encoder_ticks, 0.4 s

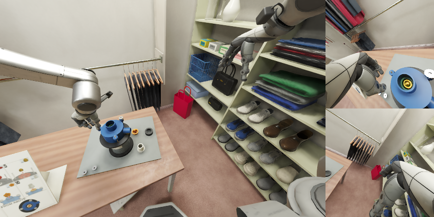R joints 64 84 -17 113 -94 100 -138, 499 -324 527, 0 0 -100, 100 0 0, 104, tips 9 -10 133, 25 112 135, 7 113 135, -11 113 131. L joints 115 63 -119 120 -100 80 -43, 507 272 279, -3 -3 -100, -47 -88 4, 28, tips 15 -29 134, 25 -73 135, 7 -73 136, -11 -43 71. Torso joints 765. Base. Camera 138 -12 700, 73 -10 -68, -13 -99 0
2772,3008,1855,3329,983,3183,478,104,9,-10,133,25,112,135,7,113,135,-11,113,131,3351,2764,692,3412,911,2963,1558,28,15,-29,134,25,-73,135,7,-73,136,-11,-43,71,765,0,0,2048

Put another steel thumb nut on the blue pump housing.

2773,3008,1855,3328,983,3184,477,104,9,-10,133,25,112,135,7,113,135,-11,113,131,3349,2768,672,3395,992,3018,1700,29,15,-28,134,25,-73,135,7,-73,136,-11,-43,71,765,0,0,2048
